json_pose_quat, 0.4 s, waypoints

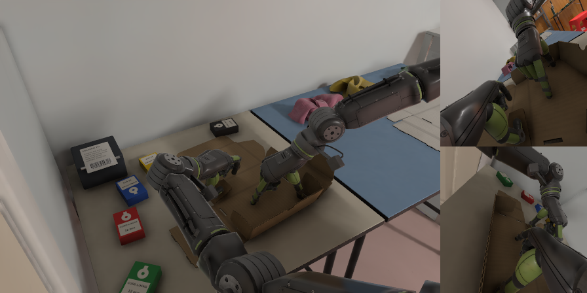R 518 66 12, 2 1 -100, 40 92 2, 75, tips 16 -17 121, 15 103 124, 6 44 74, -10 40 66, -21 39 60. L 621 137 26, 10 -39 -92, -21 89 -40, 27, tips 17 -17 106, 17 -74 108, 6 -43 74, -10 -40 66, -22 -40 59. Base. Camera 70 495 616, 69 -42 -59, -54 -84 -3
{"right": {"position": [0.518, 0.066, 0.012], "rotation": [0.008, 0.202, 0.979, 0.009], "gripper": 0.075, "thumb": [0.016, -0.017, 0.121], "index": [0.015, 0.103, 0.124], "middle": [0.006, 0.044, 0.074], "ring": [-0.010, 0.040, 0.066], "little": [-0.021, 0.039, 0.060]}, "left": {"position": [0.621, 0.137, 0.026], "rotation": [0.026, -0.116, 0.972, -0.204], "gripper": 0.027, "thumb": [0.017, -0.017, 0.106], "index": [0.017, -0.074, 0.108], "middle": [0.006, -0.043, 0.074], "ring": [-0.010, -0.040, 0.066], "little": [-0.022, -0.040, 0.059]}, "base": [0.000, 0.000, 0.000]}

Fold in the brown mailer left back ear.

{"right": {"position": [0.515, 0.062, -0.008], "rotation": [0.006, 0.198, 0.980, 0.003], "gripper": 0.059, "thumb": [0.013, -0.006, 0.123], "index": [0.016, 0.092, 0.127], "middle": [0.006, 0.044, 0.073], "ring": [-0.010, 0.041, 0.065]}, "left": {"position": [0.620, 0.184, 0.039], "rotation": [0.028, -0.113, 0.990, -0.074], "gripper": 0.018, "thumb": [0.016, -0.024, 0.105], "index": [0.017, -0.068, 0.106], "middle": [0.006, -0.043, 0.072], "ring": [-0.010, -0.040, 0.064], "little": [-0.021, -0.040, 0.057]}, "base": [0.000, 0.000, -0.001]}
